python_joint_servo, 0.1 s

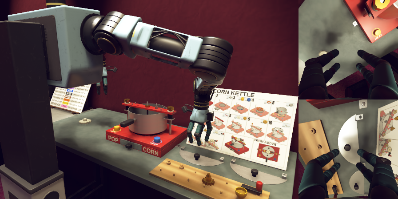R joints 43 74 -70 102 73 -69 39, 399 -373 916, -2 1 -100, 99 -16 -2, 40, tips 19 -28 131, 19 28 131, -19 28 131, -19 -28 131. L joints 87 58 -97 119 -97 82 -67, 412 206 1052, 1 1 -100, -62 -78 -1, 41, tips 18 28 131, 19 -29 131, -19 -28 131, -19 28 131. Torso joints 841. Base. Camera -400 -687 1301, 79 56 -25, 57 -82 -1
right.servo_j([0.750, 1.284, -1.228, 1.787, 1.267, -1.196, 0.678])
right.gripper.move(0.040)
right.move_thumb(0.019, -0.028, 0.131)
right.move_index(0.019, 0.028, 0.131)
right.move_middle(-0.019, 0.028, 0.131)
right.move_ring(-0.019, -0.028, 0.131)
left.servo_j([1.519, 1.021, -1.697, 2.081, -1.695, 1.433, -1.175])
left.gripper.move(0.041)
left.move_thumb(0.018, 0.028, 0.131)
left.move_index(0.019, -0.029, 0.131)
left.move_middle(-0.019, -0.028, 0.131)
left.move_ring(-0.019, 0.028, 0.131)
torso.move(0.841)
base.move(0.000, 0.000, 0.000)

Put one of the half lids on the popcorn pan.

right.servo_j([0.722, 1.298, -1.246, 1.752, 1.258, -1.132, 0.492])
right.move_thumb(0.019, -0.029, 0.131)
right.move_ring(-0.019, -0.027, 0.131)
left.servo_j([1.514, 1.057, -1.691, 2.093, -1.685, 1.444, -1.052])
left.gripper.move(0.040)
left.move_middle(-0.019, -0.027, 0.131)
